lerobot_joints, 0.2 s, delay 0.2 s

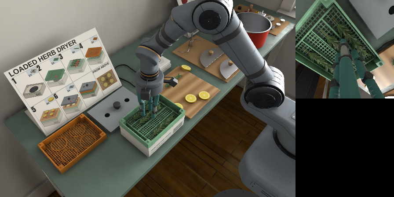R joints 3 -28 35 109 -9 42 -78, 543 149 99, 0 2 -100, 100 2 0, 32. Torso joints 769. Base. Camera 104 610 888, 46 -48 -74, -72 -69 0
{"j1.pos": 3.1, "j2.pos": -28.0, "j3.pos": 35.0, "j4.pos": 108.7, "j5.pos": -9.1, "j6.pos": 41.7, "j7.pos": -78.2, "grip.pos": 25, "t1.pos": 769.0, "forward.pos": 0.0, "left.pos": 0.0, "turn_left.pos": 0.0}

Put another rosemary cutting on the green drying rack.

{"j1.pos": 3.1, "j2.pos": -28.0, "j3.pos": 35.0, "j4.pos": 108.7, "j5.pos": -9.1, "j6.pos": 41.7, "j7.pos": -78.2, "grip.pos": 37, "t1.pos": 769.0, "forward.pos": -0.1, "left.pos": 0.0, "turn_left.pos": 0.0}
